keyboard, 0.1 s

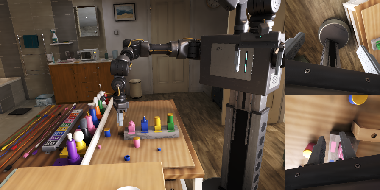R -144 461 999, -7 100 -3, -33 0 94, 30. L 377 147 691, 0 100 0, -80 0 59, 110. Base. Camera 580, -2 30 95, 100 5 0

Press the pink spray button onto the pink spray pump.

R> a16 f9 s12 j1
